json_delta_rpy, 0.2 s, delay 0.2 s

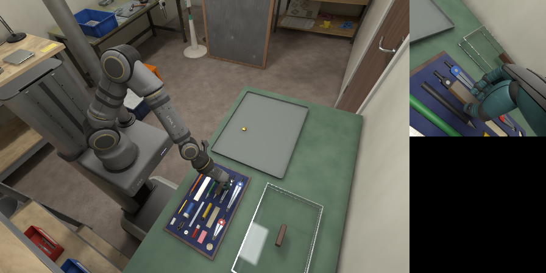R 454 103 60, 0 0 -100, 100 -2 0, 14, tips 13 24 104, 18 51 105, 3 52 105. Base. Camera 633 -188 799, -37 49 -79, 87 49 -11

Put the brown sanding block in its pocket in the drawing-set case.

{"arm": {"position": {"x": 6.0, "y": -33.7, "z": -10.6}, "grip": 0.00}}
